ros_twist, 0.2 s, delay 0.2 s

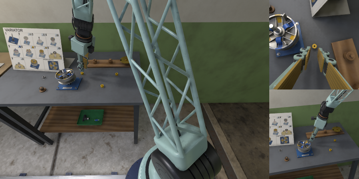R 829 45 76, 29 20 -93, 57 -82 0, 26. Base. Camera 43 163 607, 55 -40 -74, -59 -81 0

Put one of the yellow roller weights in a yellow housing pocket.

twist: {linear: {x: 0.019, y: 0.014, z: -0.080}, angular: {x: 0.00, y: 0.00, z: 0.00}}
gripper: {position: 0.031}
cmd_vel: {linear: {x: 0.000, y: 0.000}, angular: {z: 0.00}}
